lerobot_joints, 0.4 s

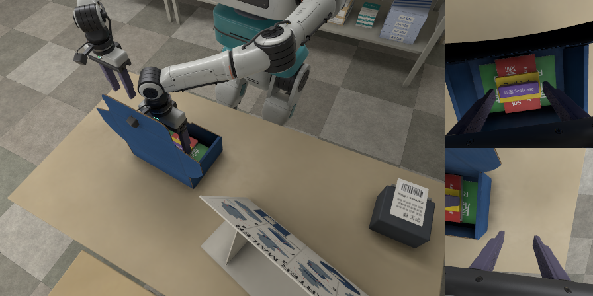R joints 104 42 -104 92 -80 85 -132, 501 -221 138, 0 0 -100, 2 -100 0, 60. L joints 93 2 -106 58 -78 79 -124, 548 7 64, -1 0 -100, 3 -100 0, 99. Torso joints 341. Base. Camera 875 469 823, -43 -35 -83, -56 83 -6
{"right_j1.pos": 103.8, "right_j2.pos": 41.8, "right_j3.pos": -103.9, "right_j4.pos": 92.2, "right_j5.pos": -79.9, "right_j6.pos": 84.9, "right_j7.pos": -132.4, "right_grip.pos": 47, "left_j1.pos": 93.5, "left_j2.pos": 2.4, "left_j3.pos": -105.9, "left_j4.pos": 58.2, "left_j5.pos": -78.3, "left_j6.pos": 78.6, "left_j7.pos": -124.3, "left_grip.pos": 77, "t1.pos": 341.1, "forward.pos": 0.0, "left.pos": 0.0, "turn_left.pos": 0.0}

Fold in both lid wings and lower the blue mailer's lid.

{"right_j1.pos": 103.8, "right_j2.pos": 41.7, "right_j3.pos": -103.9, "right_j4.pos": 92.1, "right_j5.pos": -79.9, "right_j6.pos": 85.0, "right_j7.pos": -132.4, "right_grip.pos": 79, "left_j1.pos": 101.6, "left_j2.pos": 6.3, "left_j3.pos": -103.1, "left_j4.pos": 65.4, "left_j5.pos": -78.0, "left_j6.pos": 82.9, "left_j7.pos": -125.2, "left_grip.pos": 100, "t1.pos": 341.1, "forward.pos": 0.1, "left.pos": 0.0, "turn_left.pos": 0.0}
